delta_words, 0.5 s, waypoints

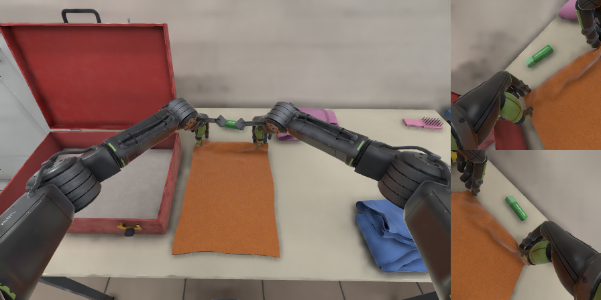R 113 554 537, 0 100 1, -14 -1 99, 0, tips 14 39 124, 22 53 126, 3 53 126, -13 47 122, -28 49 110. L -81 556 552, 0 100 0, -18 0 -98, 33, tips 12 -22 122, 24 -70 129, 2 -70 126, -14 -69 122, -29 -73 110. Base. Head 0 48. Camera 610, 0 74 67, 100 0 0

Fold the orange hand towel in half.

R right 0t508542475i497474487m502486492r500500500l500500500 L right 3 down 12 away 13 tipnear 1 open 12t501506501i498493497m502495499r501493500l501495499 B500500500
